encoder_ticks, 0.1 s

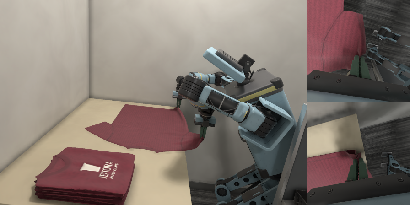R joints 133 71 -106 98 -88 84 -72, 499 -448 45, 1 -1 -100, -99 -16 -1, 4. L joints 144 11 -109 131 -82 65 34, 301 19 48, 1 0 -100, -99 -16 -1, 3. Torso joints 334. Base. Camera 352 1255 617, 19 -93 -31, -97 -23 9
3558,2856,847,3166,1049,3004,1226,4,3687,2170,805,3533,1109,2791,2430,3,334,0,0,2048

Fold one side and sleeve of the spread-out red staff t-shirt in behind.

3562,2852,850,3164,1053,3011,1227,6,3706,2189,818,3519,1146,2803,2390,1,334,0,0,2048
